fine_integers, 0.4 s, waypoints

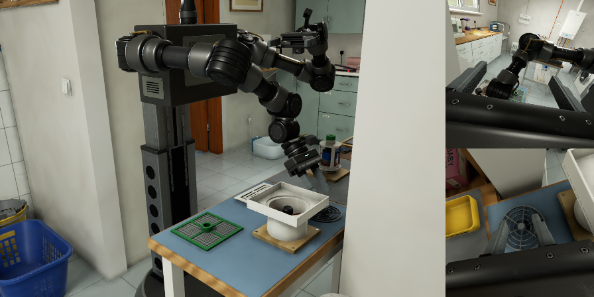R 640 -54 924, 67 -5 -74, -9 -100 -1, 43. L 429 75 1323, 22 -97 -7, -98 -22 -2, 110. Base. Camera 1105 -961 1389, -65 69 -32, 74 68 -2
63979,-5421,92351,29108,-1364,11144,4272,42909,7525,132345,14189,-11574,13395,11000,0,0,0

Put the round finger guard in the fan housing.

64799,-5061,87729,29011,-830,11491,4272,42886,7481,132364,14187,-11576,13395,11000,13,0,2
